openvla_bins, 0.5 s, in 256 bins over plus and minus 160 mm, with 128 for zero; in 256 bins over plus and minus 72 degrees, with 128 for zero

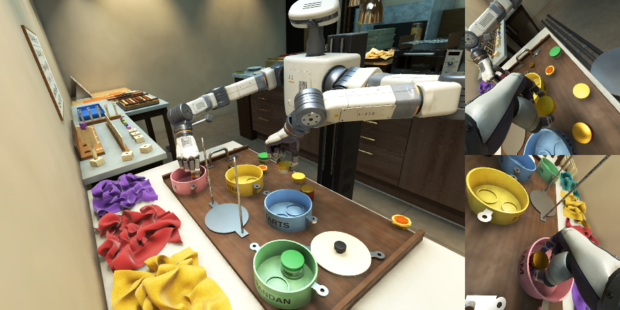R -131 66 898, 10 90 43, 26 40 -88, 21, tips 15 21 124, 15 72 126, 6 44 68, -10 41 61, -22 40 55. L 160 27 754, 11 90 43, 54 31 -78, 25, tips 15 -19 124, 15 -73 125, 6 -43 68, -10 -41 60, -22 -40 54. Base. Camera 488, -10 -90 -43

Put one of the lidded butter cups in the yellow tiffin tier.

128 128 128 128 128 128 17 128 128 128 128 128 128 128 128 128 128 128 128 128 128 128 38 127 160 128 129 128 25 128 128 128 128 128 128 128 128 128 128 128 128 128 128 128 128 128 128
